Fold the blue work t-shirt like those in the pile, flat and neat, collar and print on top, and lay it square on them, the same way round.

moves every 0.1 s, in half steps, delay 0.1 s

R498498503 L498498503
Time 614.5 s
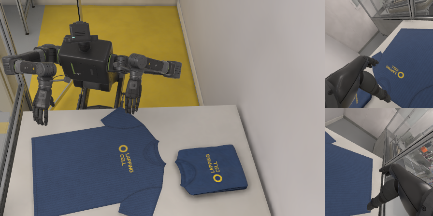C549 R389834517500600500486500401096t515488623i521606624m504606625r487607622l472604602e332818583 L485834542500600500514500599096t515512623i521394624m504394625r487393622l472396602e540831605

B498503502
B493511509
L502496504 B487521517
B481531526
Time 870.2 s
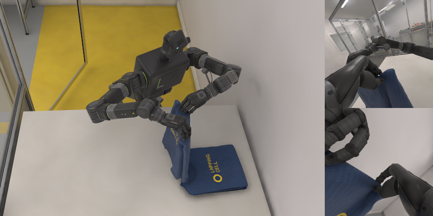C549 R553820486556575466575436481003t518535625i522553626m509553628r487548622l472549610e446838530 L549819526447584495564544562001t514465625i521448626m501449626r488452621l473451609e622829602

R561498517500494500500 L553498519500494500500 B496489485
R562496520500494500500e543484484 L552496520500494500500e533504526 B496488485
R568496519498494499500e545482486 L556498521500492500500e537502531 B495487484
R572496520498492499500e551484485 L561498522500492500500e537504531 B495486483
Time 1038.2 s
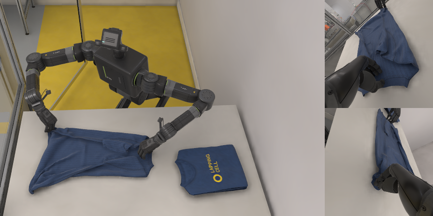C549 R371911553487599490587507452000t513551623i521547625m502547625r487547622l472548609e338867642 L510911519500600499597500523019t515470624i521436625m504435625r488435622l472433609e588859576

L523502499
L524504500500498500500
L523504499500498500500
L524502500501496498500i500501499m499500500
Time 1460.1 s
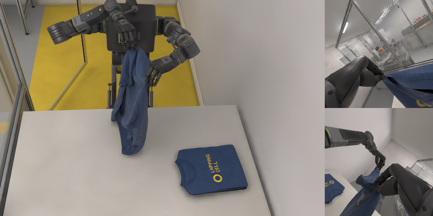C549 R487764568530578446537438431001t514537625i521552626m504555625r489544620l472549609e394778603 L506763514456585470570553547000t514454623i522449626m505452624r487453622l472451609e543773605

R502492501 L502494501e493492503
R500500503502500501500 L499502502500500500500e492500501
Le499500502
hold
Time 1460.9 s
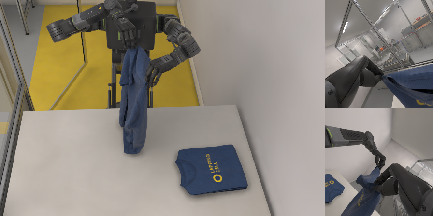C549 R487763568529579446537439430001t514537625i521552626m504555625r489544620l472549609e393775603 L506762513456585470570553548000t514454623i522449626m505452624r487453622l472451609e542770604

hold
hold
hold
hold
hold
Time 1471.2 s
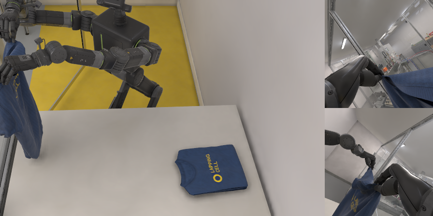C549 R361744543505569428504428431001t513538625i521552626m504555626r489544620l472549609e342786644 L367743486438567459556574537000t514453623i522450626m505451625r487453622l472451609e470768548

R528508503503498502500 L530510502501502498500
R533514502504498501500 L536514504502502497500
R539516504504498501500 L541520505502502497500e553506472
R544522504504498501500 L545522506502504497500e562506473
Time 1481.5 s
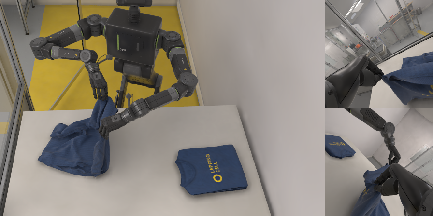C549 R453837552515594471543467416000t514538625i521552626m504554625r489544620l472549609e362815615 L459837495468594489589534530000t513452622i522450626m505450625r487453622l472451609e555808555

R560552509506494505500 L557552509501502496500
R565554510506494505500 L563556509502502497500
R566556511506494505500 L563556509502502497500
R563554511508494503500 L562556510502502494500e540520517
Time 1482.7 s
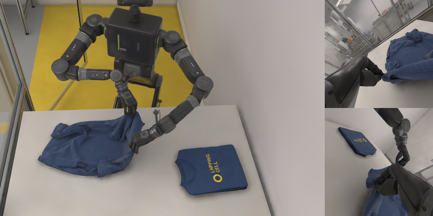C549 R489871556509598485555483418000t514538625i521552626m504554625r489544620l472549609e391833594 L496871499477597493593524527000t513452622i522450626m505450625r487453622l472451609e578823566

R556552508 L556552508
R556552508502496501500 L555552510501502496500
R555552510502496501500 L555552510
R555552510502496501500e555526493 L556552508502502497500
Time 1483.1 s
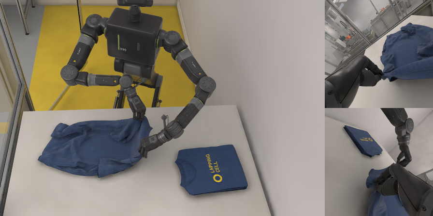C549 R501882558508599488557485419000t514538625i521552626m504554625r489544620l472549609e402840592 L507882501479598494594522526000t513452622i522450626m505450625r487453622l472451609e582827570

R555550510502498501500 L554552507502502497500e513516517
R553550509502498501500 L551550508e511512513
R551548508502496501500 L551546508500502497500
R547546507e551538512 L547546510501502496500
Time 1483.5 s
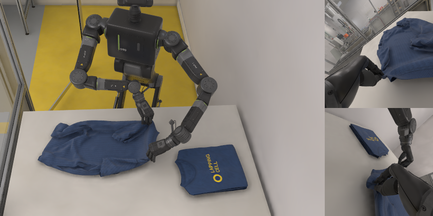C549 R512893559507599489559487420000t514538625i521552626m504554625r489544620l472549609e413845591 L518893502480598495595521525000t513452622i522450626m505450625r487453622l472451609e585831573

R543538506502498501500e546546521 L541540508
R535534506e542550528 L535534506500500497500
R531528505500498500500e537544527 L531528505500500497500
R525526506500498500500e530530519 L524524505
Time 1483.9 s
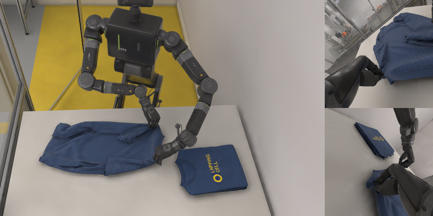C549 R520901560506599491560489421000t514538625i521552626m504554625r489544620l472549609e422853594 L527901503482598495595519525000t513452622i522450626m505450625r487453622l472451609e586834575

R522520504500498500500e526516512 L521520505
R515516503 L515514503
R512510504 L512510504500500497500
R505504504500500500500
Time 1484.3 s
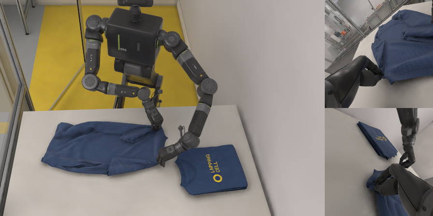C549 R525905560506599491561489422000t514538625i521552626m504554625r489544620l472549609e427858597 L531905503483598496595518525000t513452622i522450626m505450625r487453622l472451609e586836576

L502500501
R499498502 L499498502
hold
hold
hold
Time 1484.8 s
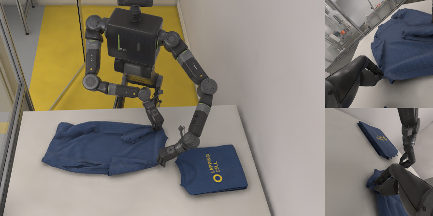C549 R525906560506599491561489422000t514538625i521552626m504554625r489544620l472549609e428858597 L532906503484599496595517525000t513452622i522450626m505450625r487453622l472451609e586836576

hold
R499500504 L499500502
R499504504 L500504500500502500500
R500510507 L500508500
R500510507 L499510502
R501510508501500498500 L499510502
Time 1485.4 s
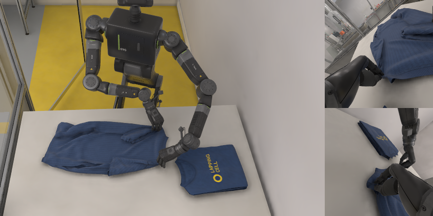C549 R525907561506599491561489422000t514538625i521552626m504554625r489544620l472549609e428858598 L532907503483599496596517524000t513452622i522450626m505450625r487453622l472451609e585837576

R500508507e505514511 L500506500499500502500
Re505512511 L498502499
L499500502500500500500
hold
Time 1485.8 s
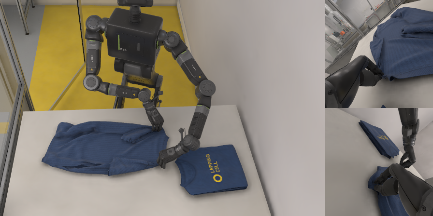C549 R526909561507599492561489422000t514538625i521552626m504554625r489544620l472549609e429861600 L532909502483598496595518524000t513452622i522450626m505450625r487453622l472451609e584838576

hold
R500498503
hold
Rt505536482i498478490m501492496r499501500 L499496502t506475486i496519491r500499500l500499500
Rt504522490i499491497m500499498r499508501l499506501 Lt504488493i498507497m500501498r500493500l500495500
Rt502500498i500507500m500509500r499515502l499515501 Lt502509500i498493499m499492500r500487501l498487501
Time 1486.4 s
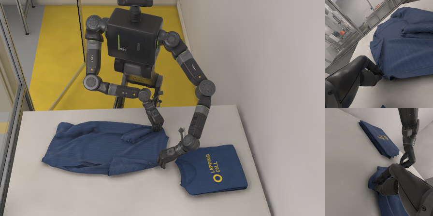C549 R526909561507599492561489422000t514538625i521552626m504554625r488545620l472550609e429861600 L532909503483598496596518524000t513452622i523450626m505450625r487453622l472451609e584838576

Rt501486500i500516499m500512500r498525503l500522500 Lt502521503i499486500m499489501r499482500l499482500
Rt501483500i500516498m500514500r500518501l501515499 Lt503524503i499484500m500486501r500487500l500488500
Rt500485500m500508500l501508499 Lt503520502i499486499r501492499l501494499
Rt500495500i500504500 Lt500506500i499495500l501496499
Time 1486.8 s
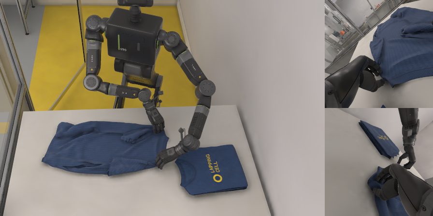C549 R526909562507599492561489422027t515526624i521568625m504568625r487569622l472570610e429861600 L532909503483598496596518524021t515472624i521435625m504436625r487435622l472434610e584838576

Lt500499500m500499500
Rt500502500i500499500 Li500502501
Lt500498500
Rt500501500
hold
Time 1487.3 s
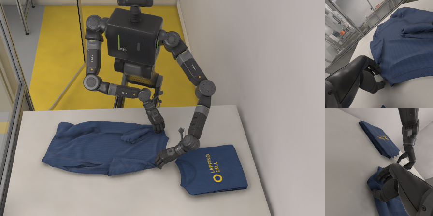C549 R526909561507599492561489422030t515524624i521570625m504570625r488570622l472572609e429861600 L532909503483598496596518524025t515473624i521433626m504433625r488433621l473431609e584838576

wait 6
R498492503 L498494503t500502500i500498500m500497500r500497500l500498500
R498488503 L498490503
R498480503 L499486502m500498500
R498476503 L499482502
R499470504500498500500 L499478502
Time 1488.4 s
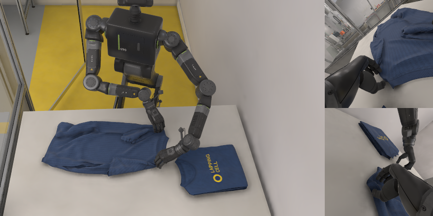C549 R526907562507599492561489422030t515524624i521570625m504570625r488570622l472572609e429860600 L532908503483598496596518524029t515475624i521431626m504431625r488430621l473429609e585837576

R498464503 L499476502
R498460503 L500474503
R496458502499500502500 L498472503
R489458502 L498468503
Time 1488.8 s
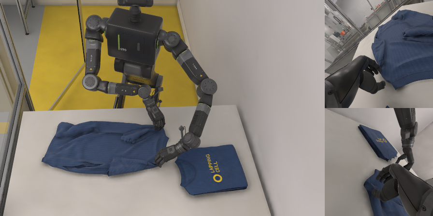C549 R525901562507599492562489422030t515524624i521569625m504570625r488570622l472572609e428858598 L532904502483598496596517524029t515475624i521431626m504431625r488430621l473429609e586835576

R479456502500498500500 L498468503
R460456501 L499470502500498500500
R440456501500496500500e445478487 L496472502501496498500
R421456500e428474490 L492470504501494498500
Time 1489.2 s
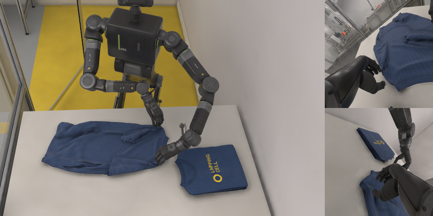C549 R521893562507599492562490423030t515524624i521569625m504570625r488570622l472572609e424855596 L532898503483598496595518524029t515475624i521431626m504431625r488430621l473429609e588833577

R408458500 L489470509500492497500
R397462499502498501500 L482470514500492497500
R391464497502496501500 L475470517501492498500
R386470497 L472472519501490498500e512476501
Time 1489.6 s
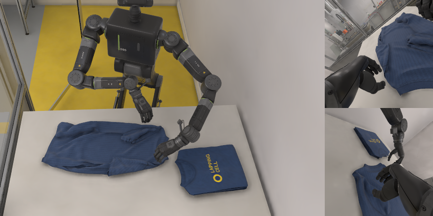C549 R504884562507599492564489424030t515524624i521569625m504570625r488570622l472572609e407851596 L530893504485599495594516529029t515475624i521431626m504431625r488430621l473429609e591830578

R386476497500498500500 L468474521501490496500
R389484496500496500500 L465474524501490496500
R393490494e408466545 L462474525501492498500
R399494493500496500500e416462548 L464478526501492498500
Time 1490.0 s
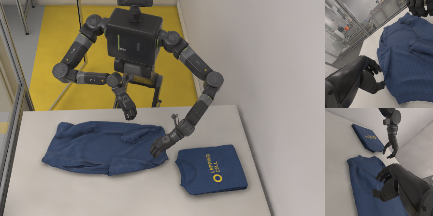C549 R482880561507599492566490425030t515524624i521569625m504570625r488570622l472572609e386846603 L524888507488599495593513535029t515475624i521431626m504431625r488430621l473429609e593825579

R401496493500494500500 L464482526500490497500
R400498492500494500500 L464486526500490497500
R399500489500494500500 L465488524501490498500
R396500487500494500500 L468492524502492497500
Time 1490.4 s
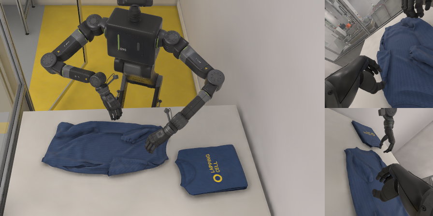C549 R462879559507599492568489428030t515524624i521569625m504570625r488570622l472572609e370839614 L517885512489599495590512541029t515475624i521431626m504431625r488430621l473429609e594822579

R395500485500494500500 L468496524502492497500
R395500485500494500500 L469500522501492498500
R393502484502494501500 L471500523501492498500
R391502483500494500500 L472500522501492498500
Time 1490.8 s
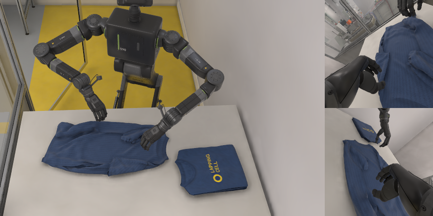C549 R441880556507599492571490431030t515524624i521569625m504570625r488570622l472572609e360832625 L511885516491600496588510547029t515475624i521431626m504431625r488430621l473429609e594821578

R391502480500494500500 L472502522500492497500
R392506481500494500500 L474506523500492497500
R397508482500494500500 L475506524501494498500
R404508482500494500500 L476508522502494497500
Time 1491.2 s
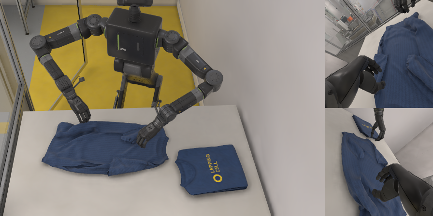C549 R419881552508599493574490434030t515524624i521569625m504570625r488570622l472572609e354828634 L505885520493600495585508552029t515475624i521431626m504431625r488430621l473429609e592821577

R414506482500494500500 L479508519501494498500
R423506484 L483508517501494498500
R431506487499496502500 L485506514
R443506491e498496499 L486506512501496498500
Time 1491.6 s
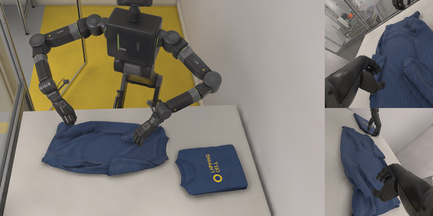C549 R402882548509599493576489436030t515524624i521569625m504570625r488570622l472572609e353828637 L501888524495600497583506555029t515475624i521431626m504431625r488430621l473429609e591823575

R454504492 L489506512e495498494
R463502493502498501500 L493504510
R474502496 L495502506500498500500
R486500499500498500500
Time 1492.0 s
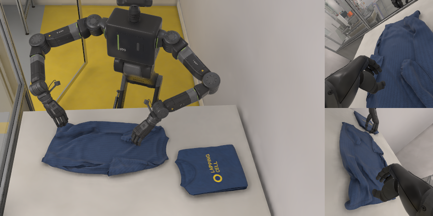C549 R391884546508599493577490438030t515524624i521569625m504570625r488570622l472572609e353827637 L499889526496600497582505557029t515475624i521431626m504431625r488430621l473429609e589823574

hold
hold
R502498501
L500498503
R500500500500502500500 L498498506
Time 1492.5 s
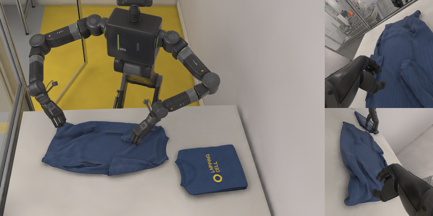C549 R389884545508599494578490438030t515524624i521569625m504570625r488570622l472572609e353828637 L498889526496600497582505558029t515475624i521431626m504431625r488430621l473429609e589823574

R499500502502508501500 L495498511
R499502502502514501500 L486500519
R498504503502520501500 L478502526
R496510502502526501500 L474504533501500498500
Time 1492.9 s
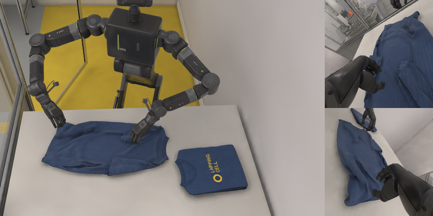C549 R389885545507600494574491433030t515524624i521569625m504570625r488570622l472572609e353827637 L496890529496600497582505558029t515475624i521431626m504431625r488430621l473429609e589824574

R496514502503532502500 L471506536
R496518502505534504500 L471510536
R496520502504534505500 L473514534501500498500
R496522502502534504500 L475516531
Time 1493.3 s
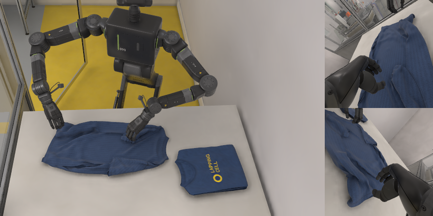C549 R388888545504600496558494419030t515524624i521569625m504570625r488570622l472572609e352827639 L490891535496600498582504558029t515475624i521431626m504431625r488430621l473429609e586827573

R496526502503534502500 L477516528500500497500
R499528502503534502500 L482518524
R499528502503536502500 L485520521501500498500
R500528500502534501500 L487520518
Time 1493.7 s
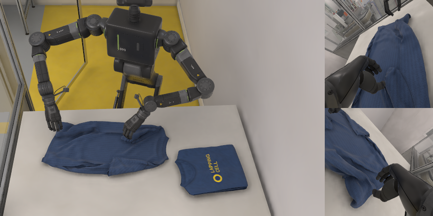C549 R387894546501600497537497407030t515524624i521569625m504570625r488570622l472572609e352827640 L486895540498600498582503558029t515475624i521431626m504431625r488430621l473429609e583831572

R500532500502528501500 L491524513
R502534501502522501500e506512492 L495526511
R499532502500516503500 L496526509
R499530502499510502500 L497524508
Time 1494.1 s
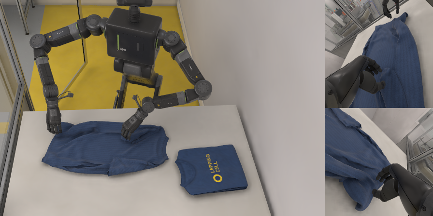C549 R386901545500600498519498402030t515524624i521569625m504570625r488570622l472572609e353830640 L484900543498600499582502558029t515475624i521431626m504431625r488430621l473429609e581834571

R500528503500506500500 L496520505
R502522501500504500500 L499516504
R502516501500504500500 L500512503
R500510503 L502508501
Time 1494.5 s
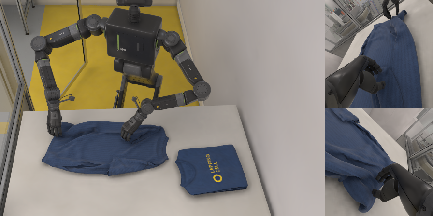C549 R386906545500600498515498401030t515524624i521569625m504570625r488570622l472572609e354832639 L483905544498600499582502558029t515475624i521431626m504431625r488430621l473429609e580837572

hold
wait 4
R504498501 L504500501
hold
hold
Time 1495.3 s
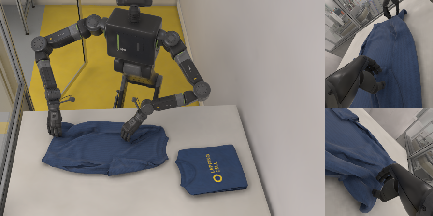C549 R386907546500600498514498401030t515524624i521569625m504570625r488570622l472572609e354833639 L483906544498600499582502558029t515475624i521431626m504431625r488430621l473429609e579838572

R503496500
hold
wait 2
R500498503
R500502503 L502502501
